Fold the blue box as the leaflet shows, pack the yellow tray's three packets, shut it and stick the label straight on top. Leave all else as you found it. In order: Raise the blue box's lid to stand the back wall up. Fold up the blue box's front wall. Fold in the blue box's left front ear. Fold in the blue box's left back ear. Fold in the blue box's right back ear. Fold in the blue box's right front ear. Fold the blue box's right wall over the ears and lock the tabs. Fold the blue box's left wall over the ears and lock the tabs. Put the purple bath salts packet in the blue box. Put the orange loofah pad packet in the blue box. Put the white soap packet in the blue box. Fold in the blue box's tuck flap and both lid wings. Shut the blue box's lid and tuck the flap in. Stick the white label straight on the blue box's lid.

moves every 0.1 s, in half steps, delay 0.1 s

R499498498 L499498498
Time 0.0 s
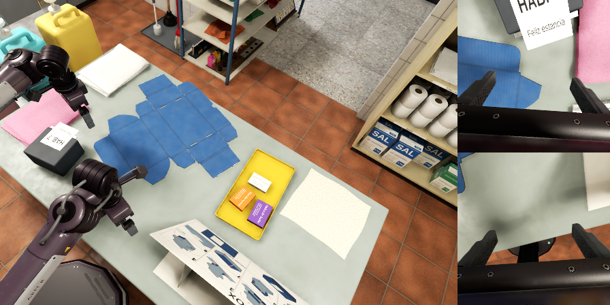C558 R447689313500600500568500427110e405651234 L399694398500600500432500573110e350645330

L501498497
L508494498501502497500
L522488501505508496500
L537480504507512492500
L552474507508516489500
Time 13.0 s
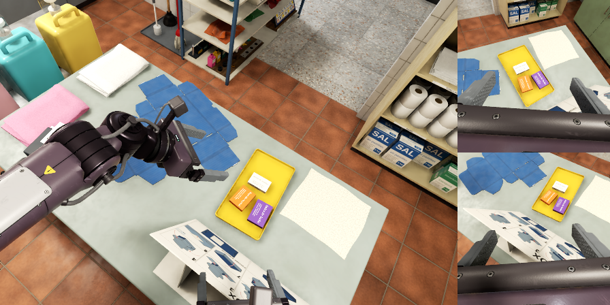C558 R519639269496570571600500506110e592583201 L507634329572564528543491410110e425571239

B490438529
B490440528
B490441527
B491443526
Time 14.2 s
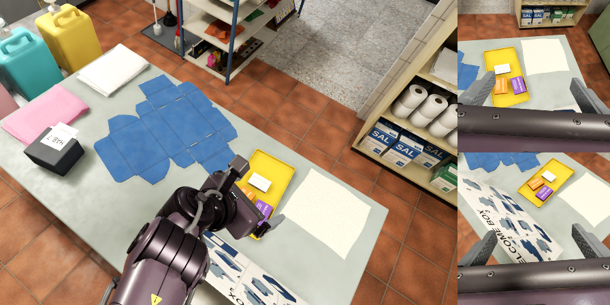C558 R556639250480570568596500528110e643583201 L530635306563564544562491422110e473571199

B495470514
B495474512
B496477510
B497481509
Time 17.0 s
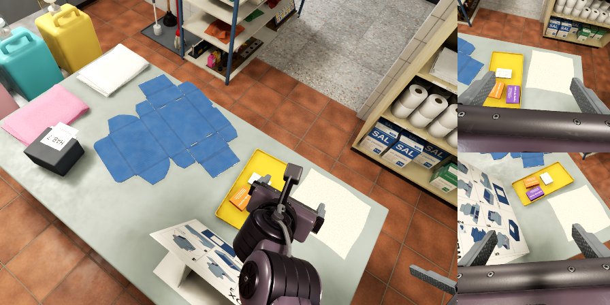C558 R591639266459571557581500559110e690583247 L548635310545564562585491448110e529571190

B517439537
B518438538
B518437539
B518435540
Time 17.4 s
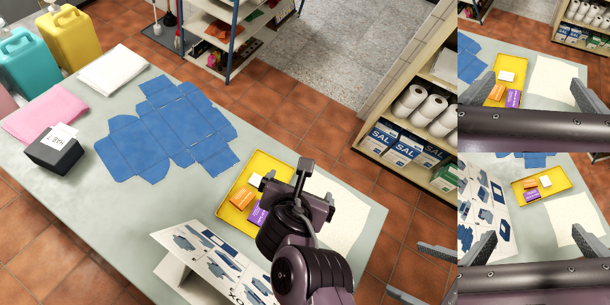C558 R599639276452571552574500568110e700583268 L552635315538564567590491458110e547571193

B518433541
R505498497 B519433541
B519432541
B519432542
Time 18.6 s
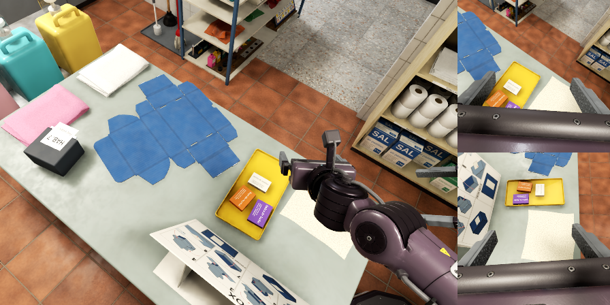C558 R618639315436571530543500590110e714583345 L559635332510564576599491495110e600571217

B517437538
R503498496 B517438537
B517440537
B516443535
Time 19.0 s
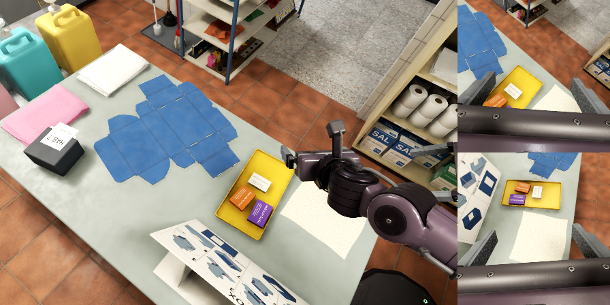C558 R621639328433571522532500595110e712583369 L560635338500564577599491507110e615571229

B515445534
B514447533
B514449531
B513452529
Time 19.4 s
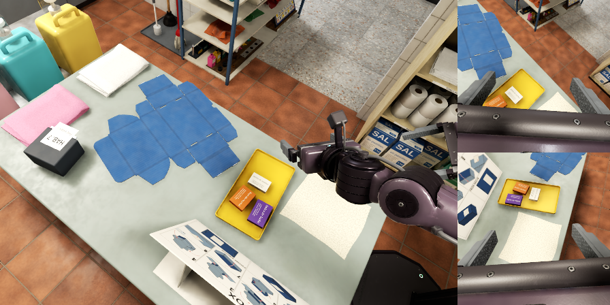C558 R621639339431571515521500598110e708583391 L560635344492564577598491517110e626571241

B512454528
B511457526
B511460524
B510464522
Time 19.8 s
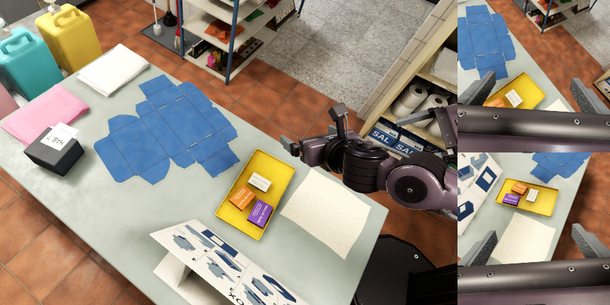C558 R621639349430571509513500599110e703583408 L560635348486564576596491525110e634570251

B509467521
B507470519
B506473516
B506477514
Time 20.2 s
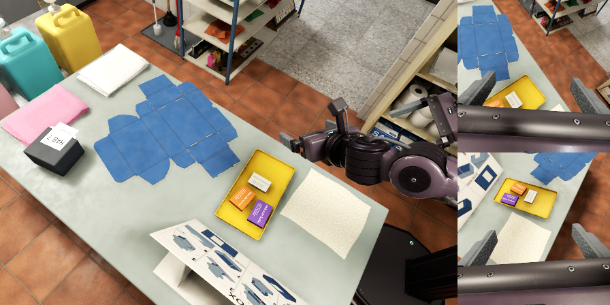C558 R620639355430571505507500600110e698583420 L559635351481564575595491531110e640570259

B505480512
B504484510
B503488507
B502492505
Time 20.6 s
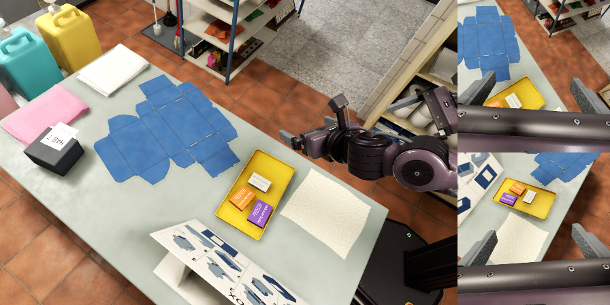C558 R620639360430571502504500600110e695583427 L559635353479564574594491534110e643570265

B501495503
hold
hold
hold
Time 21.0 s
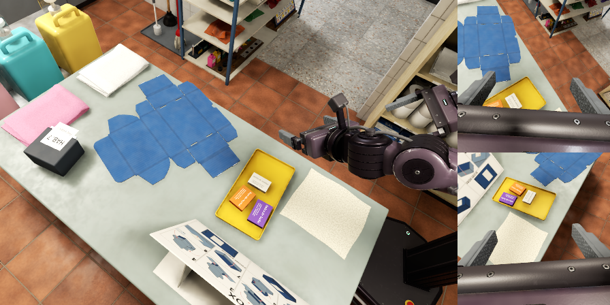C558 R620639360430571502503500600110e694583429 L559635353478564574593491535110e644570266

hold
hold
hold
hold
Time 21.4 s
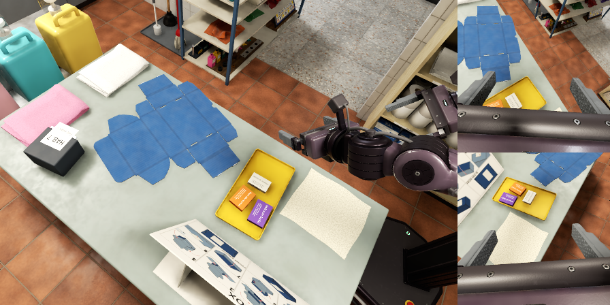C558 R620639360430571502503500600110e694583429 L559635353478564574593491535110e644570266

hold
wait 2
B501499501
B503495503
B505491505
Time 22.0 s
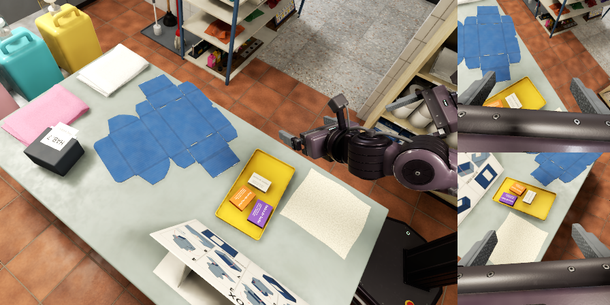C558 R620639360430571502503500600110e694583429 L559635353478564574593491535110e644570266

B508487508
B510484510
B513480513
B515476515
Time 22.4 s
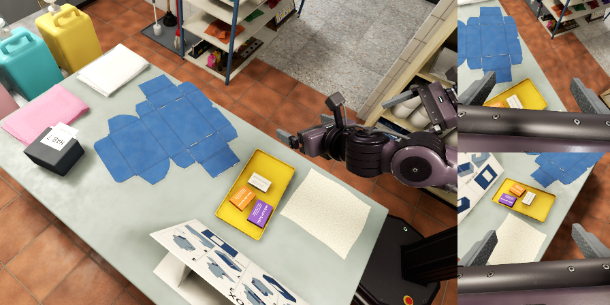C558 R618639363429571500501500600110e690583434 L557635354476564573592491537110e644571270

L504498500 B517473517
B519470519
B521466521
B523463523
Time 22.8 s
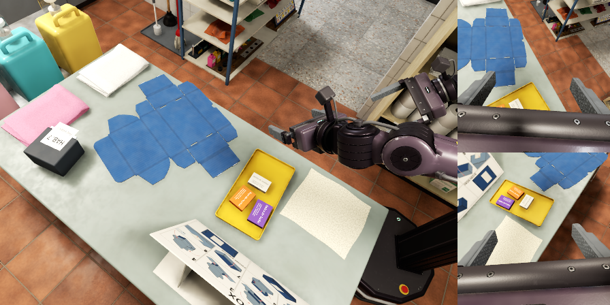C558 R612639369430571497495500600110e681583444 L552635357473564572590491542110e643571278

B525461525
B528458527
B530454529
B531452530
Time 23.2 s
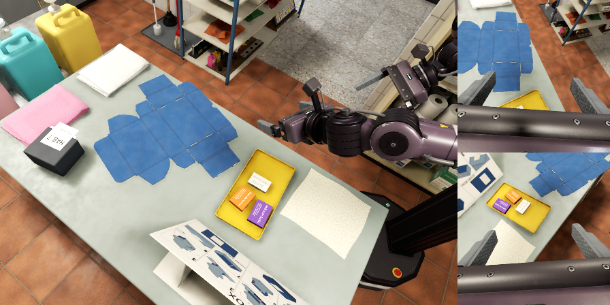C558 R604639378430571491488500599110e666583458 L544635362467564570587491549110e641571289

B532450532
B534448533
B535446534
B536444535
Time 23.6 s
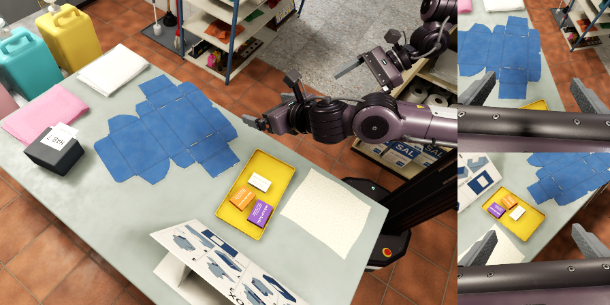C558 R591639389431571484478500598110e646583474 L534635367460564566582491557110e638571304

B537443537
B539442538
B539441538
B540439538
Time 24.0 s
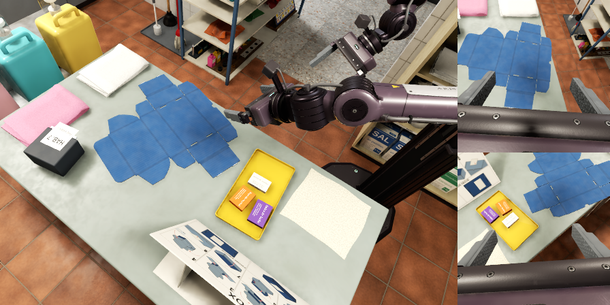C558 R577639399433571477467500594110e621583490 L522635371453564561575491566110e632571320

B540439539
B540439539
B540439539
B541438539
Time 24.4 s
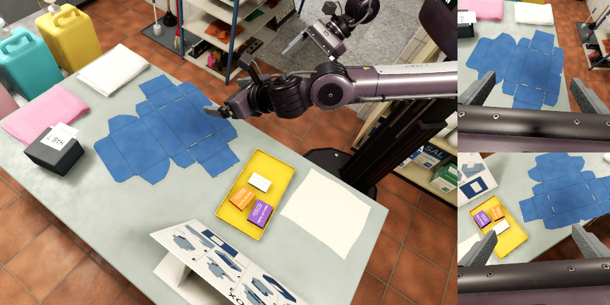C558 R559639409437571469456500590110e593583505 L508635374446564555566491575110e624571337

B540439539
B540440539
B539440538
B539441537
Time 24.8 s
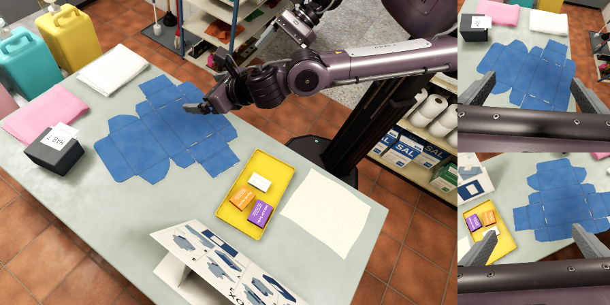C558 R541639416441571461445500584110e562583515 L494635375440564548557491582110e614571352

B538443537
B537444536
B535446534
B534448533
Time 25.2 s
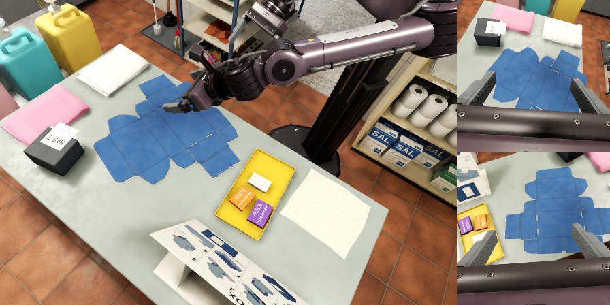C558 R522639421446571455436500577110e533583522 L481635375435564541547491588110e603571366

B533449532
B531451531
B529454530
B528457528
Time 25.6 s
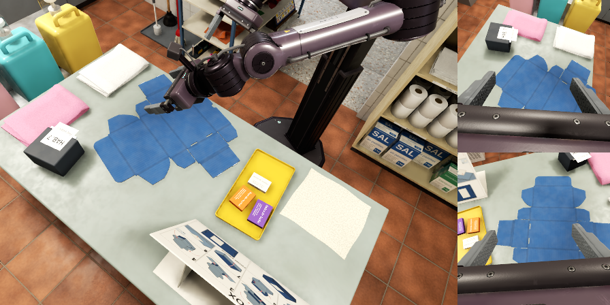C558 R506639423451571450429500570110e506583525 L470635373431564534538491592110e592570377

B526460525
B524463523
B522466522
B520469520
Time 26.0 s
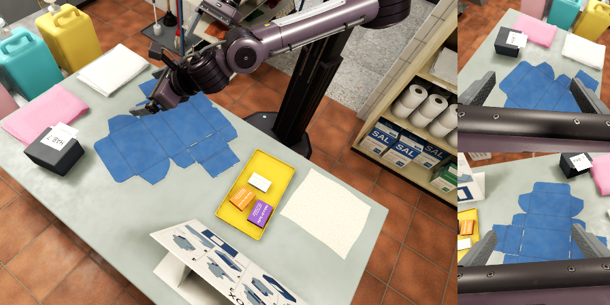C558 R493639424455571446423500564110e485583525 L461635371429564529530491595110e582570384

B517472517
B515475515
B513479513
B510483511
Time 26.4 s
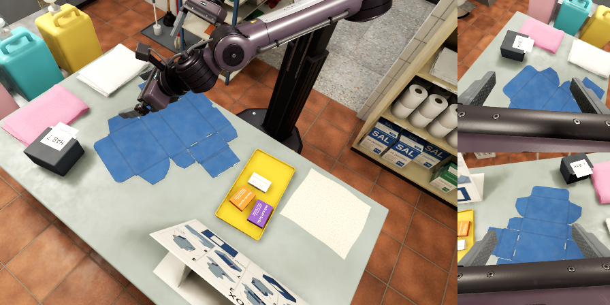C558 R484639424458571443420500560110e470583524 L455635370427564525525491596110e575570389

B508487509
B506491506
B504494503
hold
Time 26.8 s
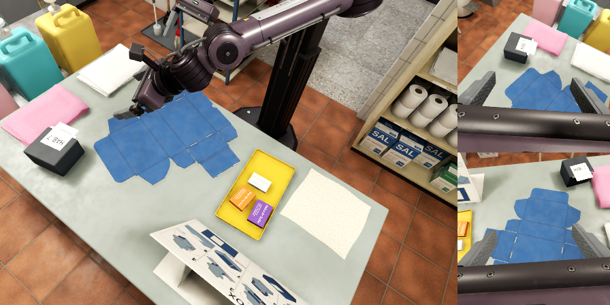C558 R480639424460571442418500557110e463583523 L452635369426564522522491597110e572570391

hold
hold
hold
hold
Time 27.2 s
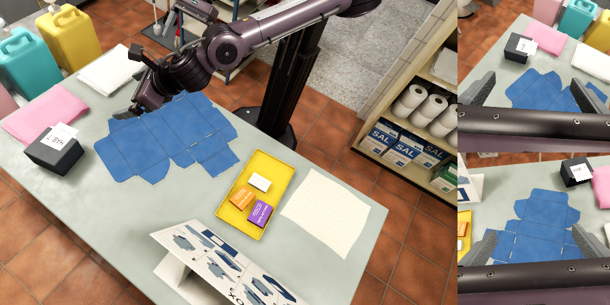C558 R479639424460571442418500557110e462583524 L452635368426564522522491597110e571570392

hold
hold
hold
hold
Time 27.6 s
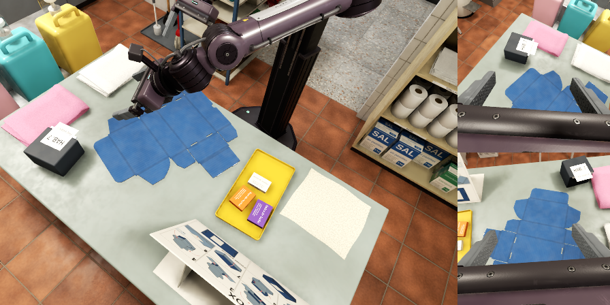C558 R479639423460571442418500557110e463583524 L451635368426564522522491597110e571571392

hold
hold
R502504504 L502504504
R501512502e500516500 L502512504e487522506
R499522503e500526500 L503522505e489532505
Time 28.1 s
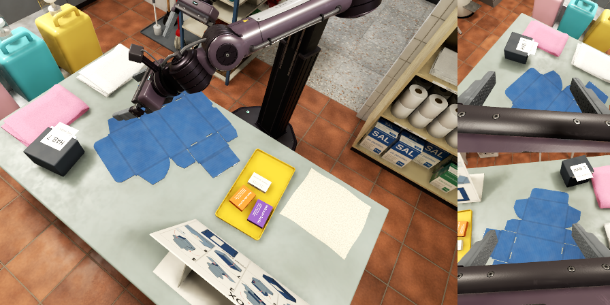C558 R479640423460571442418500557110e463583524 L452636368426564522522491597110e571571392

R502530504e500534500 L502530504e489540505
R502538504e500540500 L502536504e487544506
R502544504e501546502 L502544504e487550506
R502546504e501546502 L502544504e487550506
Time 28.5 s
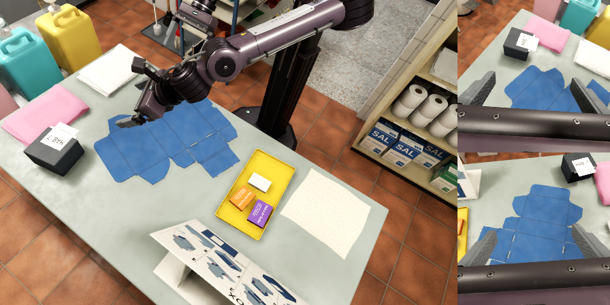C558 R479648423460571442418500557110e462590524 L452644368426564522522491597110e571578392

R501540502e500540500 L502540504e489546505
R501538502e500542500 L502538504e489548505
R502538504e500542500 L503538505e489548505
R502540504e500542500 L504540503e489548505
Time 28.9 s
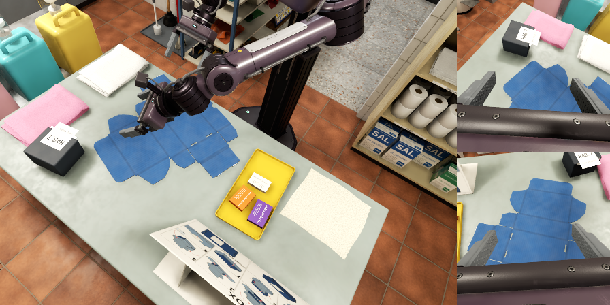C558 R479658423460571442418500557110e463600524 L451654369426564522522491597110e571587392

R502540504e500544500 L504538503e489548505
R501540502e500544500 L502540504e489550505
R501540502e500544500 L502542504e489550505
R502540504e500544500 L502542504e489550505
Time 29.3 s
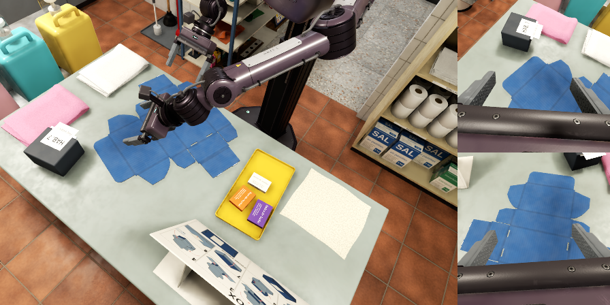C558 R479668423460571442418500557110e462609524 L452663369426564522522491597110e571597392

R502542504e500546500 L502540504e489550505
R502542504e500546500 L502540504e489550505
R501542502e500546500 L502540504e491550504
R501544502e500546500 L504544503e491552504
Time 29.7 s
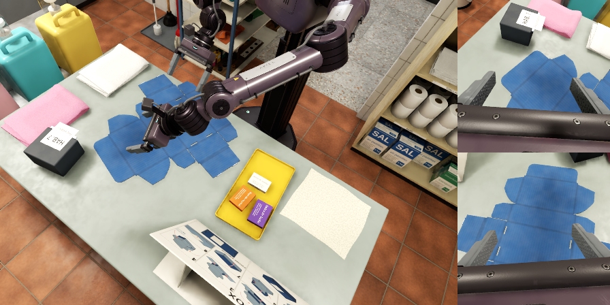C558 R479677424460571442418500557110e462619524 L451673369426564522522491597110e570607392

R502542504e500546500 L504542503e491552504
R502542504e500546500 L502542504e489552505
R502542504e500544500 L502542504e489550505
R501542502e500546500 L502544504e489550505
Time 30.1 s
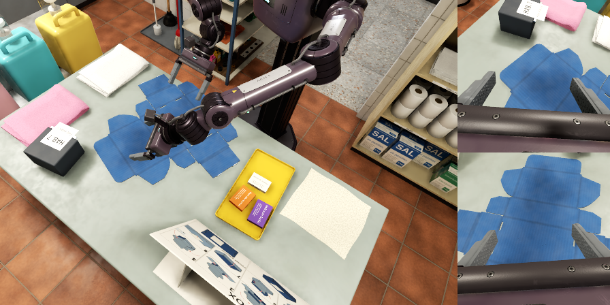C558 R479687424460571442418500557110e462629524 L452683369426564522522491597110e571617392

R501542502e500546500 L502540504e489550505
R502542504e500544500 L502540504e491550504
R502538504e500542500 L502538504e491548504
R501534502e500540500 L504534503e491546504
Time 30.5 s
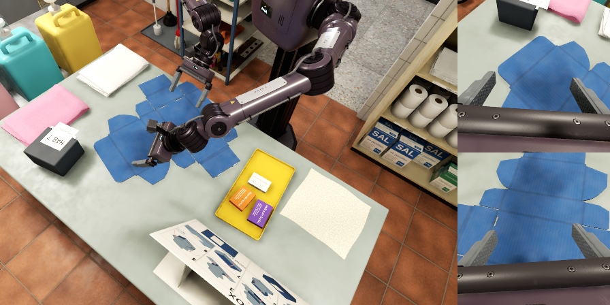C558 R479697424460571442418500557110e462639524 L452693369426564522522491597110e570627392

R501526502e500534500 L504526503e491538504
R502518504e499524498 L502516504e491528504
R502508504e500516500 L502508504
Re500506500 L502500504
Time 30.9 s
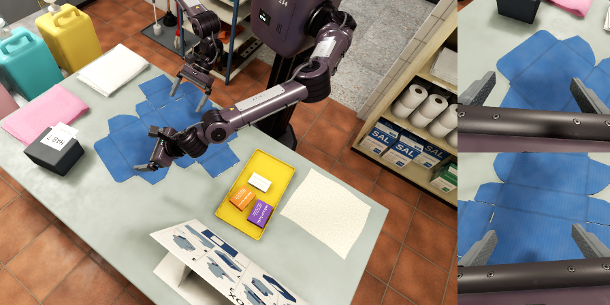C558 R479703424460571442418500557110e462646524 L452698368426564522522491597110e571634392

hold
hold
hold
R502530495500500500485 L504544494500500500494
R501558488500498500470 L504586485500498500490
